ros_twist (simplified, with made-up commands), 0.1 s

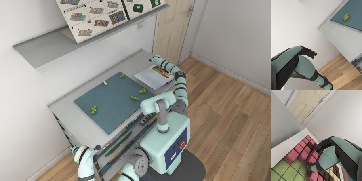R 578 -667 42, -2 -17 -99, 1 -99 17, 40, tips 13 13 104, 18 65 105, 3 65 105. L 338 418 197, 0 0 -100, -100 -10 0, 81, tips 13 10 103, 18 -89 104, 3 -90 105. Base. Camera -111 500 1134, 44 -51 -74, -73 -68 3

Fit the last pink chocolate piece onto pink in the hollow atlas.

right_twist: {linear: {x: -0.006, y: 0.007, z: 0.000}, angular: {x: 0.00, y: 0.00, z: 0.00}}
right_gripper: {position: 0.025}
right_thumb: {thumb_x: 0.000, thumb_y: 0.000, thumb_z: 0.000}
right_index: {index_x: 0.000, index_y: 0.000, index_z: 0.000}
right_middle: {middle_x: 0.000, middle_y: 0.000, middle_z: 0.000}
left_twist: {linear: {x: 0.000, y: 0.000, z: 0.000}, angular: {x: 0.00, y: 0.00, z: 0.00}}
left_gripper: {position: 0.081}
left_thumb: {thumb_x: 0.000, thumb_y: 0.000, thumb_z: 0.000}
left_index: {index_x: 0.000, index_y: 0.000, index_z: 0.000}
left_middle: {middle_x: 0.000, middle_y: 0.000, middle_z: 0.000}
cmd_vel: {linear: {x: 0.000, y: 0.000}, angular: {z: 0.00}}
